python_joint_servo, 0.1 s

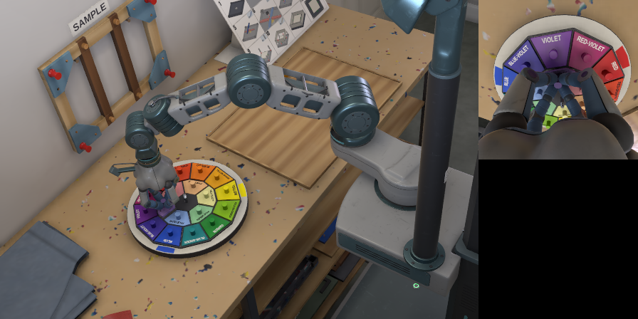R joints 9 -50 54 63 0 63 136, 608 300 56, 0 0 -100, -11 -99 0, 9, tips 0 -15 156, 15 0 156, 0 13 156, -14 0 156. Torso joints 578. Base. Camera -376 1017 1388, 48 -50 -72, -80 -58 -13
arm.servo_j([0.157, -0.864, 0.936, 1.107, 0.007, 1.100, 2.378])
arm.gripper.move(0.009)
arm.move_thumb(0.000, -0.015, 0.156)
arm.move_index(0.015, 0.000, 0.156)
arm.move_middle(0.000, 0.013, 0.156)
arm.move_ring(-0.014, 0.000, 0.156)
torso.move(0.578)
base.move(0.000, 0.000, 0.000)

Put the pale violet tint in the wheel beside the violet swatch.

arm.servo_j([0.159, -0.866, 0.938, 1.112, 0.007, 1.094, 2.387])
arm.gripper.move(0.000)
arm.move_thumb(0.000, -0.009, 0.153)
arm.move_index(0.005, 0.000, 0.151)
arm.move_middle(0.000, 0.004, 0.151)
arm.move_ring(-0.005, 0.000, 0.151)
